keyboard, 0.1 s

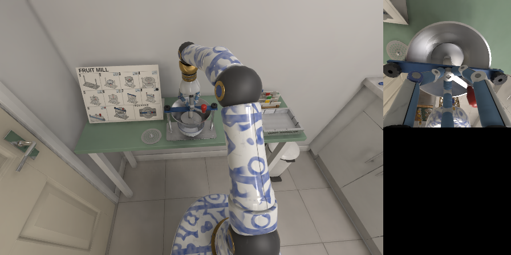R -6 542 594, 2 100 0, 94 -2 -34, 15, tips 0 -13 145, 15 9 146, -13 9 146. Base. Head -5 50. Camera 1549, 0 76 64, 100 0 0

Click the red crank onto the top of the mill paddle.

> f4 z27
